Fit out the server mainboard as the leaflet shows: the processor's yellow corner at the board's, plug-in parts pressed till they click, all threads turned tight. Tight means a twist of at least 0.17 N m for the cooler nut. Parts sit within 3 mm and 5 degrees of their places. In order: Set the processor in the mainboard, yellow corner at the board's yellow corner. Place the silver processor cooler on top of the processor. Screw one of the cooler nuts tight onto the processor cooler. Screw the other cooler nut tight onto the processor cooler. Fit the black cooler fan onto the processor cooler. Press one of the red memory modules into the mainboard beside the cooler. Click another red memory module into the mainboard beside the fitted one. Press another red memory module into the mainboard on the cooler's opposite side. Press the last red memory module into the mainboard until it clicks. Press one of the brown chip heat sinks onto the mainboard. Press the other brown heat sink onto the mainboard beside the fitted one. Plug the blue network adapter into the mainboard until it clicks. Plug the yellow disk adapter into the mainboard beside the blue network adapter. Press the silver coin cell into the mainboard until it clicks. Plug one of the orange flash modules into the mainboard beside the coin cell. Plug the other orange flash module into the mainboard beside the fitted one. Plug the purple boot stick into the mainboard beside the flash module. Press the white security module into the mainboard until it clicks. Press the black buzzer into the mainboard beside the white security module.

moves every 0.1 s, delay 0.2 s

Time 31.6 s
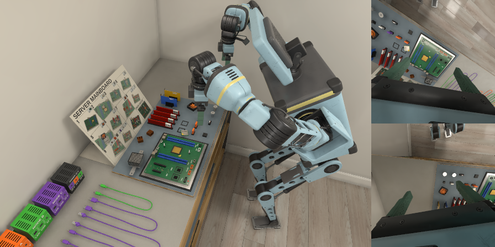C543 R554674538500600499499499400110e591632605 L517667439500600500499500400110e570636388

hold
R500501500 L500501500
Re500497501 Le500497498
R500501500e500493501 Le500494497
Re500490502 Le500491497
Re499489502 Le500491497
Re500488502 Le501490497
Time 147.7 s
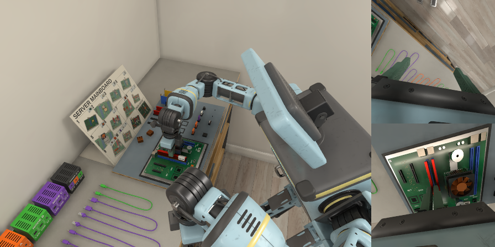C543 R488721433500600499534501594005e528674499 L505667321500600500517500402110e567630278

R500501500
R500502500
R500504500
R500505501
R500506501
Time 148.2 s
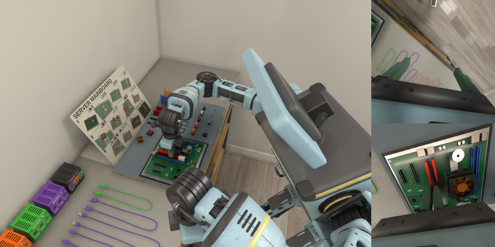C543 R488722433500600499534501594005e528674499 L505667321500600500517500402110e567630278

R500508500
R500509500
R500509500
R500506500
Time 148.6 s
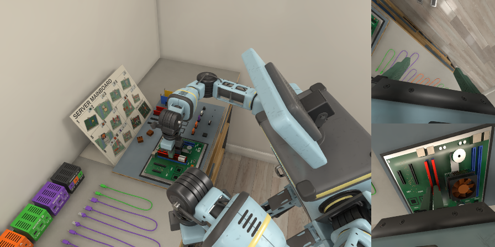C543 R488723433499600499534501594005e528675499 L505666321500600500517500402110e567630278

R500502500e500497500
R500501500
hold
hold
R500501500500500499510
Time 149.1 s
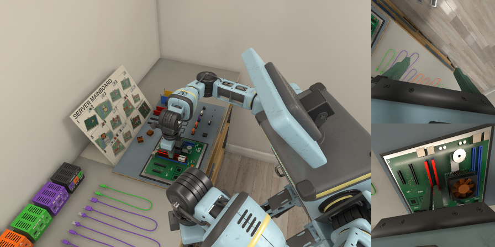C543 R488723433499600499534501594005e528674499 L505667321500600500517500402110e567630278

R500501500500500499506
hold
hold
R500498500
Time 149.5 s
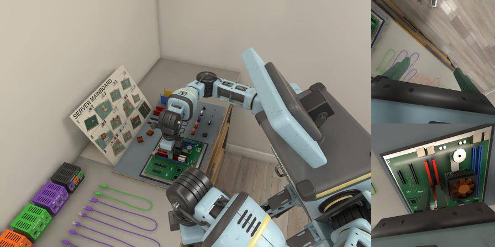C543 R488723433500600499534501594015e528674499 L505667321500600500517500402110e567630278

R500494500
R499492500500500501489
hold
R500499501500500500500
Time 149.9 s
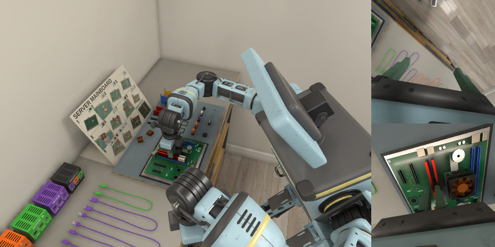C543 R488722433500600499534501594004e528673499 L505667321500600500517500402110e567630278

hold
R500502500
R500505499
R500508500
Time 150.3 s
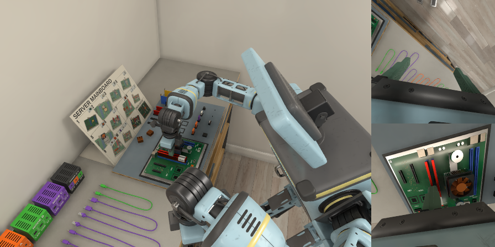C543 R488721433500600499534501594000e528673499 L505667321500600500517500402110e567630278

R500509500
R500513500
R500518500
R500520501
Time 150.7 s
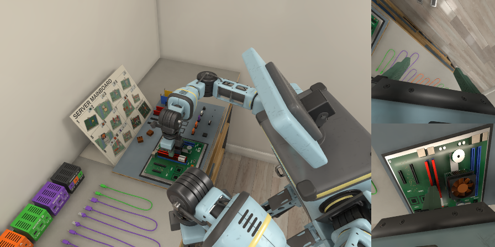C543 R488722433499600499534501594000e528674499 L505666321500600500517500402110e567629278

R500522502
R500520502
R500515502
R500510502
R500506502
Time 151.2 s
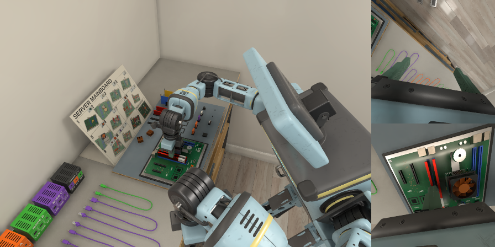C543 R488723433498600499534502594000e528674499 L506666320500600500517500402110e567630278

R500504502
R500503502
hold
hold
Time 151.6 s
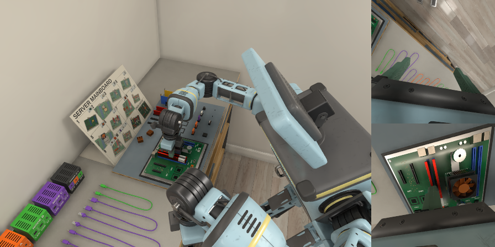C543 R488723433499600499534501594000e528674499 L505667320500600500518500402110e567630278

hold
R500499501
R497495502
R480494507
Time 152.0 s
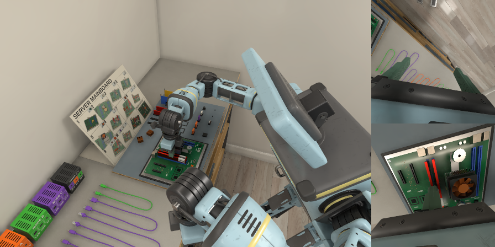C543 R488723433499600499534501594000e528674499 L505666321500600500517500402110e567630278

R467496511
R475499509
R491501503
R499504500
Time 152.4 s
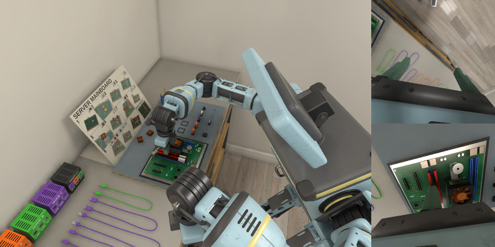C543 R482721435500600499534501594000e527673497 L505666321500600500517500402110e567629278

R501506499
R502508499
R503509499
R504513500
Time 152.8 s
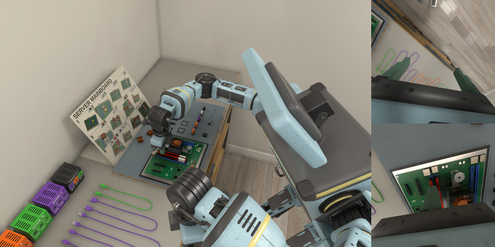C543 R478722437500600499534501594000e526674497 L505666321500600500517500402110e567629278

R504516500
R504518500
R504519500
R504516500
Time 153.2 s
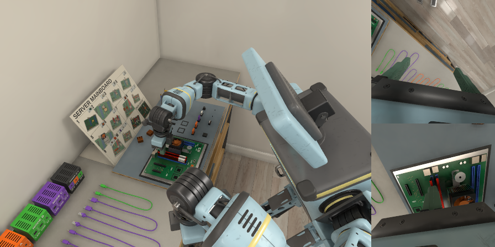C543 R478722436497600499534502594000e527674497 L505666321500600500517500402110e567629278

R503512501
R502508501e499499499
R501505501
R501504501
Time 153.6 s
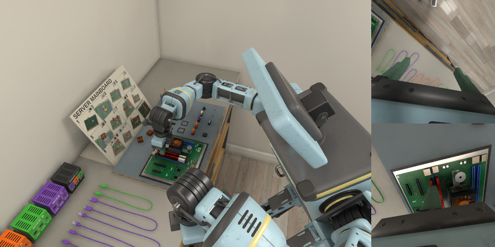C543 R478722436497600499534502594000e527674497 L505667321500600500517500402110e567630278

hold
hold
R501500500
R500495501
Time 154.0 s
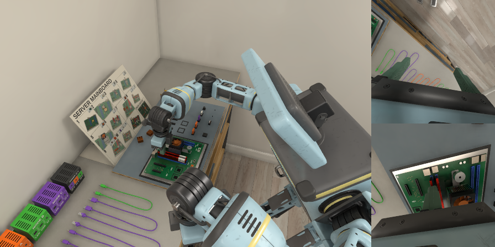C543 R478722436499600499534501594000e526673497 L505666321500600500517500402110e567630278

R500494500
R500495500
R500499500
R500502500
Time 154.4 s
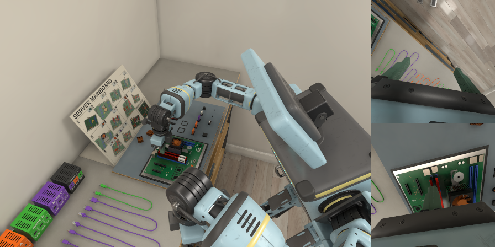C543 R478721437500600499534501594000e526673497 L505667321500600500517500402110e567630278

R500505500
R500506500
R502508499
R503510499
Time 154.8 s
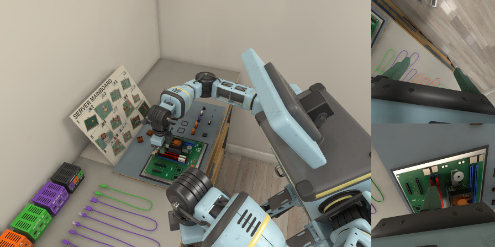C543 R478721437500600499534501594000e526673497 L505667321500600500517500402110e567630278

R504512499
R504516499
R504518500
R504519500
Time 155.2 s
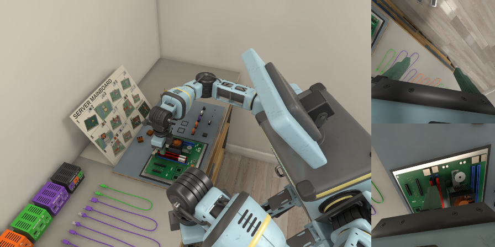C543 R478722436498600499534502594000e527674497 L505666321500600500517500402110e567630278

R504516500
R504509500
R503505501
R502502501
